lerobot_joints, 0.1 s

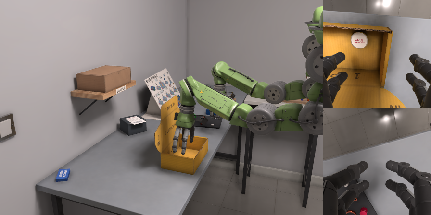R joints 16 -5 65 49 56 -143 -36, 513 -326 975, -1 0 -100, 25 97 0, 28, tips 19 -22 146, 18 22 146, -18 22 147, -18 -22 147. L joints -12 2 61 47 48 -133 -27, 566 99 984, 9 1 -100, -5 100 0, 104, tips 18 60 147, 18 -60 147, -18 -60 147, -18 60 147. Torso joints 789. Base. Camera 193 1173 1525, 38 -87 -31, -92 -40 -2
{"right_j1.pos": 16.5, "right_j2.pos": -4.5, "right_j3.pos": 65.5, "right_j4.pos": 49.1, "right_j5.pos": 56.1, "right_j6.pos": -142.6, "right_j7.pos": -36.0, "right_grip.pos": 22, "right_thumb_x.pos": 18.5, "right_thumb_y.pos": -22.1, "right_thumb_z.pos": 146.4, "right_index_x.pos": 18.4, "right_index_y.pos": 22.1, "right_index_z.pos": 146.2, "right_middle_x.pos": -18.4, "right_middle_y.pos": 22.1, "right_middle_z.pos": 146.7, "right_ring_x.pos": -18.4, "right_ring_y.pos": -22.0, "right_ring_z.pos": 146.6, "left_j1.pos": -12.0, "left_j2.pos": 2.2, "left_j3.pos": 61.0, "left_j4.pos": 47.1, "left_j5.pos": 47.8, "left_j6.pos": -133.2, "left_j7.pos": -26.5, "left_grip.pos": 83, "left_thumb_x.pos": 18.4, "left_thumb_y.pos": 60.4, "left_thumb_z.pos": 147.0, "left_index_x.pos": 18.4, "left_index_y.pos": -59.9, "left_index_z.pos": 147.0, "left_middle_x.pos": -18.4, "left_middle_y.pos": -59.9, "left_middle_z.pos": 146.8, "left_ring_x.pos": -18.4, "left_ring_y.pos": 59.9, "left_ring_z.pos": 147.3, "t1.pos": 789.4, "forward.pos": 0.0, "left.pos": 0.0, "turn_left.pos": 0.0}

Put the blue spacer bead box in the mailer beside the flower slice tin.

{"right_j1.pos": 16.4, "right_j2.pos": -5.0, "right_j3.pos": 67.1, "right_j4.pos": 47.8, "right_j5.pos": 55.7, "right_j6.pos": -142.2, "right_j7.pos": -36.3, "right_grip.pos": 23, "right_thumb_x.pos": 18.5, "right_thumb_y.pos": -22.3, "right_thumb_z.pos": 146.5, "right_index_x.pos": 18.4, "right_index_y.pos": 22.0, "right_index_z.pos": 146.7, "right_middle_x.pos": -18.4, "right_middle_y.pos": 22.3, "right_middle_z.pos": 146.2, "right_ring_x.pos": -18.4, "right_ring_y.pos": -21.6, "right_ring_z.pos": 146.3, "left_j1.pos": -5.8, "left_j2.pos": -1.5, "left_j3.pos": 60.0, "left_j4.pos": 54.8, "left_j5.pos": 45.7, "left_j6.pos": -129.6, "left_j7.pos": -32.2, "left_grip.pos": 84, "left_thumb_x.pos": 18.4, "left_thumb_y.pos": 60.2, "left_thumb_z.pos": 147.0, "left_index_x.pos": 18.4, "left_index_y.pos": -60.2, "left_index_z.pos": 146.9, "left_middle_x.pos": -18.4, "left_middle_y.pos": -60.2, "left_middle_z.pos": 146.7, "left_ring_x.pos": -18.4, "left_ring_y.pos": 60.9, "left_ring_z.pos": 147.1, "t1.pos": 786.6, "forward.pos": 0.1, "left.pos": 0.1, "turn_left.pos": 0.0}
